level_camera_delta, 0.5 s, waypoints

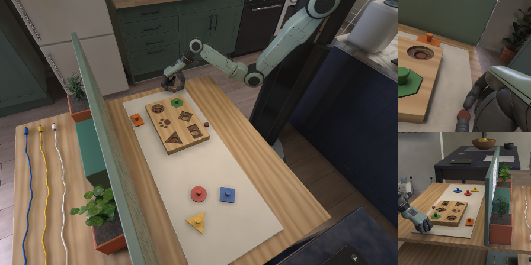R -98 733 864, 4 97 -25, -99 0 -14, 11, tips 23 33 129, 24 75 131, 8 52 89, -14 48 79. Base. Camera 748, 4 78 62, 100 -6 0

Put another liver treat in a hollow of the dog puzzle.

R500491499500500500494t500503500i500495500m500500498r500500498
